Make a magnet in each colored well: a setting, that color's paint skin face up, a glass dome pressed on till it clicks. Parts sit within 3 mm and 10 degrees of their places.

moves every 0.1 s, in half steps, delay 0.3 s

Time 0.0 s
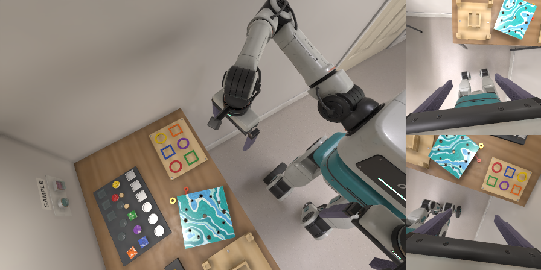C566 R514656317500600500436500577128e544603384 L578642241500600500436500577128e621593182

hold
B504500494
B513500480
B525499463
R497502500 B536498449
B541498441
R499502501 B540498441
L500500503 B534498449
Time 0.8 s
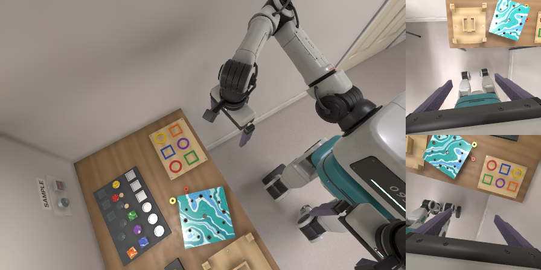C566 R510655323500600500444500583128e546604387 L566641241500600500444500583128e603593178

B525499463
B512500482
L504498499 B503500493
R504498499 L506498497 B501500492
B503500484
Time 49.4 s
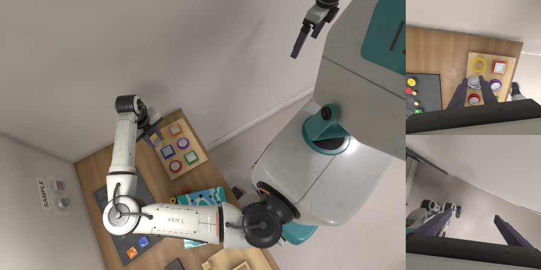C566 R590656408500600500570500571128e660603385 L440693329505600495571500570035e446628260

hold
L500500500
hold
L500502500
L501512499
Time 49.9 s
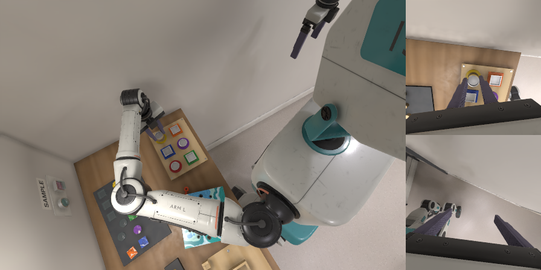C566 R590656408500600500570500571128e660603385 L440699335504600495571500570035e447630264

L503522497
L501522496499500499500
L499516499
L497508503
L494504506501500501500
L496504504504500504500
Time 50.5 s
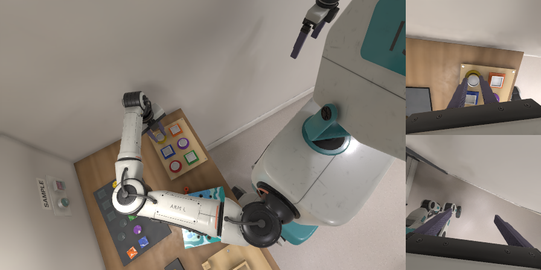C566 R590656408500600500570500571128e660603385 L440703334505600495571500570035e447632264

L500504500507500507500
L500504500507500507500
L501504499504500504500
hold
L501500499503500500500
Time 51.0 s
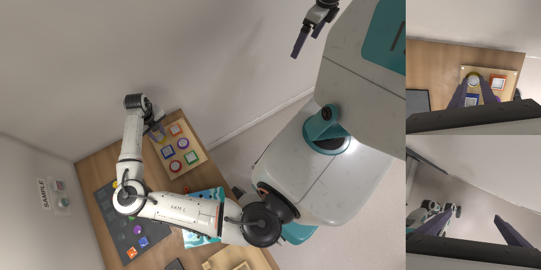C566 R590656408500600500570500571128e660603385 L439704335501600498571500570035e447632261

hold
L500500500500500500500
hold
L501502501500500500510
L500500500500500500508
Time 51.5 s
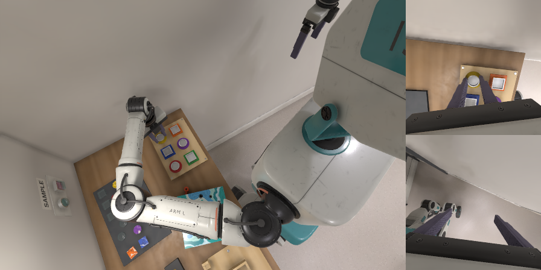C566 R590656408500600500570500571128e660603385 L440704335500600501571499570035e446633260

hold
hold
L500498500500500500497
L500484500
L499466499
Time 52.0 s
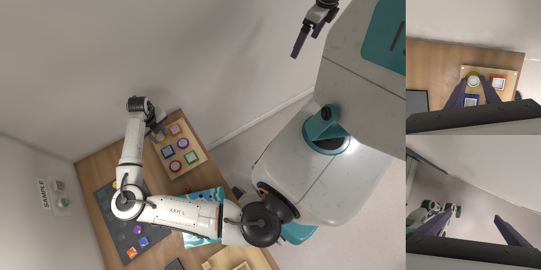C566 R590656408500600500570500571128e660603385 L440704335500600500571500570043e447633260

L492454489
L480450475
L463458455500498500500
L449468438
L442482428499496499500
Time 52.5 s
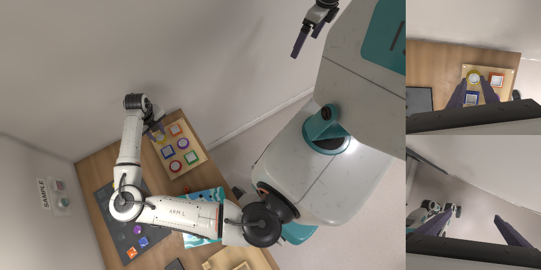C566 R590656408500600500570500571128e660603385 L438697333500600500571500570040e446629257

L441492427
L441496427500498500500
L439498425
L439500425499498501500
L441502427499496501500
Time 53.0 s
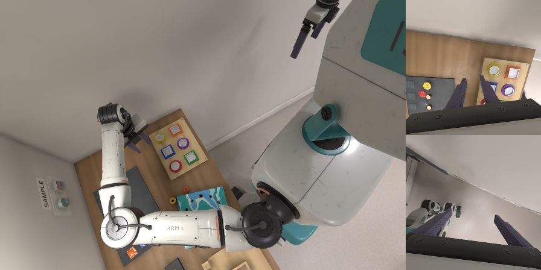C566 R590656408500600500570500571128e660603385 L424691316501600500570499572040e446628242

L441506427
L441510427500498500500e508498466
L445518434e506500475
L453524442499498501500e504504482
L469532460499498501500
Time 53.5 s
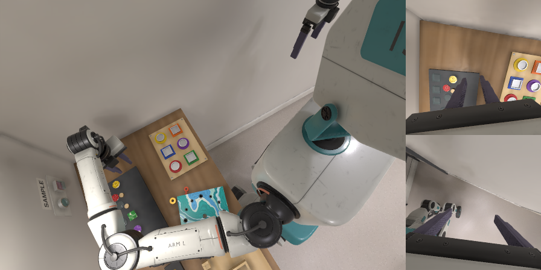C566 R590656408500600500570500571128e660603385 L407691295500600500568500573040e447628231

L482532479
L493518493
L499506499
hold
hold
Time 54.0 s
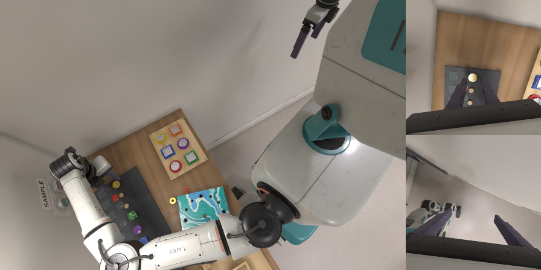C566 R590656408500600500570500571128e660603385 L398698284500600500567500574040e448630228

L501520501
L501538501
L500530500
hold
hold
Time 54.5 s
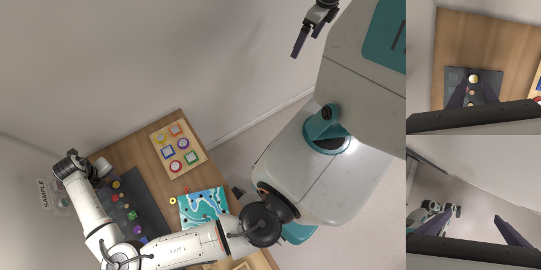C566 R590656408500600500570500571128e660603385 L398703284500600500567500574040e448631228

L500498500500500500487
hold
L500500500
hold
hold
L500500500500500500497
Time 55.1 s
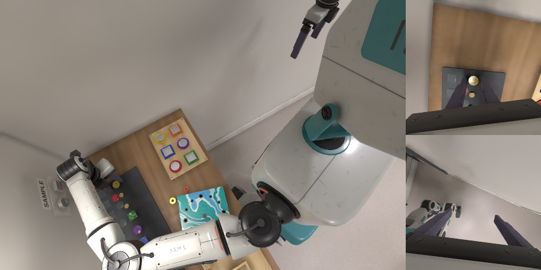C566 R590656408500600500570500571128e660603385 L398704284500600500567500574037e448631228

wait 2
L500480500500500500496
L503460503500500500505
L513450516
L525452534500502500500
L544460558
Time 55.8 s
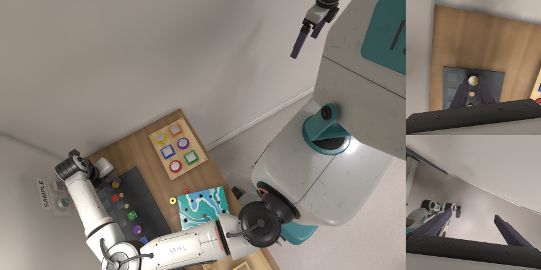C566 R590656408500600500570500571128e660603385 L398700284500600500567500574029e448630228

L559474576499502499500
L567488586499504499500
L568496588e493494547
L568500588501502499500e494492548
L568500588501502499500
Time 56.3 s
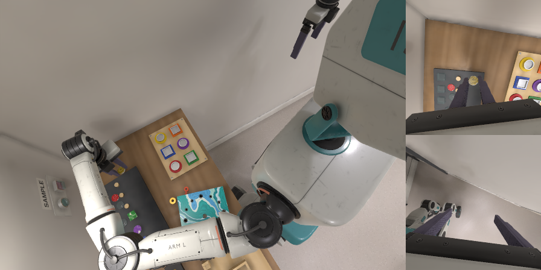C566 R590656408500600500570500571128e660603385 L411691301500600499569501572029e447628235

L568502588501504499500
L567506586
L562514579500502500500
L554524571500502500500
L537532548
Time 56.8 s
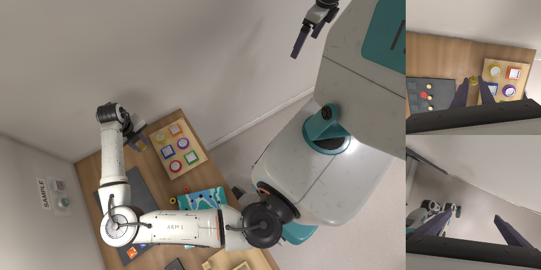C566 R590656408500600500570500571128e660603385 L430691324500600500571500571029e446627251

L520534525
L508520511503502500500
hold
hold
hold
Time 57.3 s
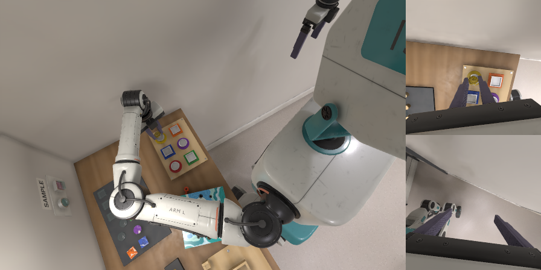C566 R590656408500600500570500571128e660603385 L439698336500600500571500570029e447630261

L504514496
L507524493
L504522496
L501514499
L501510499
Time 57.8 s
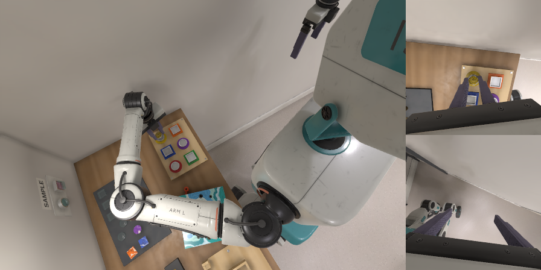C566 R590656408500600500570500571128e660603385 L440701335500600500572500570029e447631260

L499508499
hold
L500504500
hold
hold
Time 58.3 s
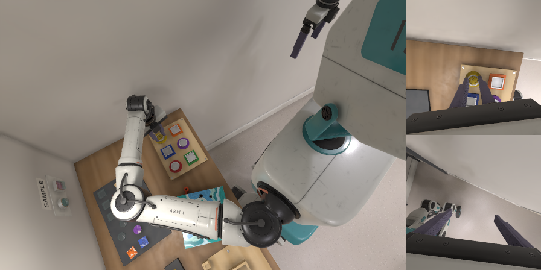C566 R591656408500600500570500571128e660603385 L440703335500600500572500570029e447632260

L500502500
L500500500500500500512
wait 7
L500498500
L500484500
L500466497500498500500
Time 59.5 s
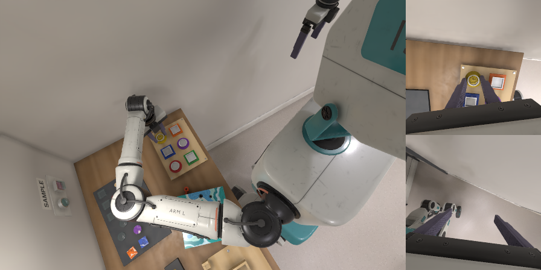C566 R590656408500600500570500571128e660603385 L440703335500600500572500570041e446632260

L496454482500486500500
L490452462500474500500
L483462435499464499500
L479476414499456499500
L476488402500454500500
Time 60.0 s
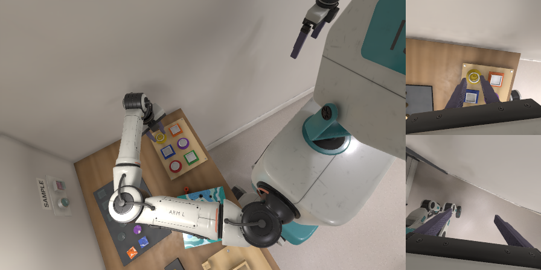C566 R590656408500600500570500571128e660603385 L439695332500600500567500575041e446629256

L476494400500454500500
L474498401499456499500
L476502402499456499500e521492417
L477502401499454499500e525494415
L474500401500454500500
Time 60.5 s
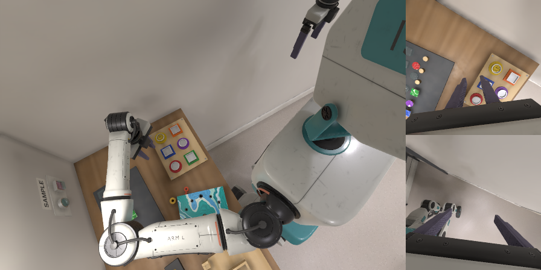C566 R590656408500600500570500571128e660603385 L433690308499600501531500595041e447628231

L474500401500456500500
L474500401499456499500
L474504401499456499500
L476508402499456499500
L477516410499458501500
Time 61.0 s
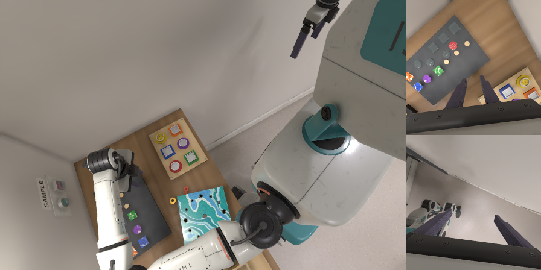C566 R590656408500600500570500571128e660603385 L426690281500600501488499599041e456628209

L479526422499462501500
L487532448500470500500
L494532472500478500500
L497520489
hold
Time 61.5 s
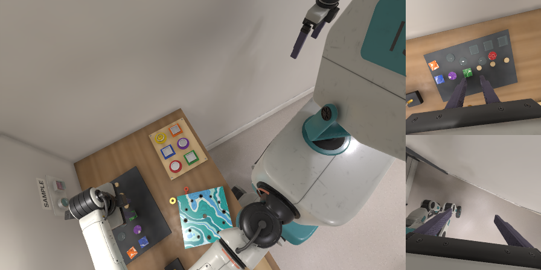C566 R590656408500600500570500571128e660603385 L419695257500600500451500587041e465629196

hold
hold
L501520501
L501538501
L500528500
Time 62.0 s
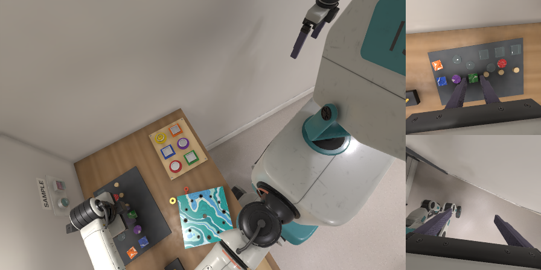C566 R590656408500600500570500571128e660603385 L419698254500600500445500584041e466629195

hold
hold
L501500499500500500486
hold
hold
hold
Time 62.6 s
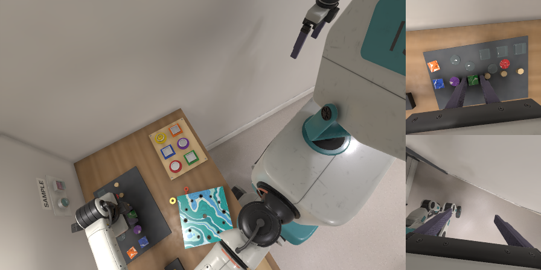C566 R590656408500600500570500571128e660603385 L419704254500600500445500584041e466629196

hold
L500500500500500500496
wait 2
L500482500500500500505
L503462503
L513450516
L528450531
L551462554501502499500
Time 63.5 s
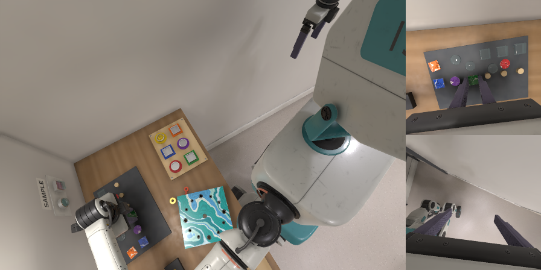C566 R590656408500600500570500571128e660603385 L419701254500600500445500584029e466629195

L567476572
L574488579501502499500
L576496579503504497500
L576498579e470496541
Re500498500 L575500581503502497500e468492550
